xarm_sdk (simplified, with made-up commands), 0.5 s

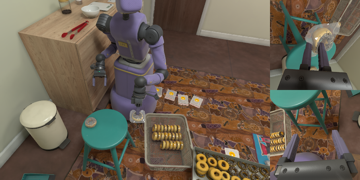R 326 -103 482, 71 35 -62, 35 -93 -13, 68. L 430 225 495, 38 12 -92, 85 33 40, 13. Camera 978 451 1252, -65 -29 -70, -43 90 2
right.set_servo_cartesian([326.2, -103.4, 481.7, -168.2, -50.9, 11.2])
right.set_gripper_position(850)
left.set_servo_cartesian([430.0, 224.5, 494.8, 156.5, 1.2, 110.7])
left.set_gripper_position(164)

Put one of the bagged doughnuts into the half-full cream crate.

right.set_servo_cartesian([326.4, -103.6, 481.4, -168.2, -50.9, 11.1])
left.set_servo_cartesian([346.1, 277.1, 414.2, 158.3, 0.9, 127.4])
left.set_gripper_position(129)
